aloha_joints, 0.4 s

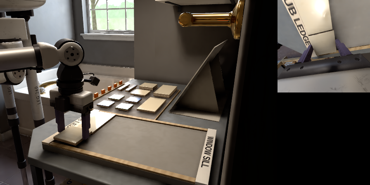R joints 65 99 -79 130 -75 95 -37, 591 4 47, -4 -2 -100, 97 22 -4, 75. Torso joints 534. Base. Camera 1070 -339 339, -56 77 -30, 81 58 0
[1.130, 1.720, -1.382, 2.263, -1.304, 1.650, -0.638, 0.69, 0.534, 0.000, 0.000, 0.000]

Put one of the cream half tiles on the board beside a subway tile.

[1.133, 1.712, -1.398, 2.273, -1.321, 1.641, -0.634, 0.60, 0.534, 0.000, 0.000, 0.000]
